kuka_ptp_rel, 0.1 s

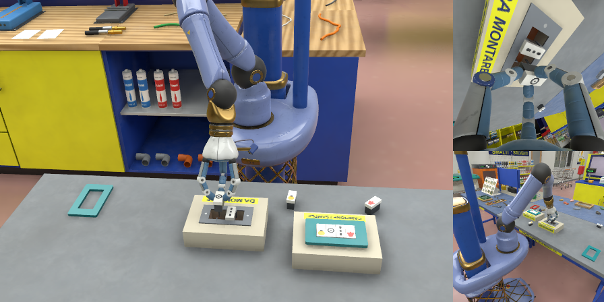R joints 49 32 65 120 -63 32 50, 548 35 105, 43 4 -90, 89 10 44, 21, tips 0 -18 146, 17 9 145, -16 9 145. Torso joints 531. Base. Camera 1475 352 847, -81 -25 -53, -27 96 -6

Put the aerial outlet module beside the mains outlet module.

PTP_REL {A1 -0.33, A2 0.02, A3 -0.21, A4 0.02, A5 -0.25, A6 -0.06, A7 0.38}
GRIP(6.0)
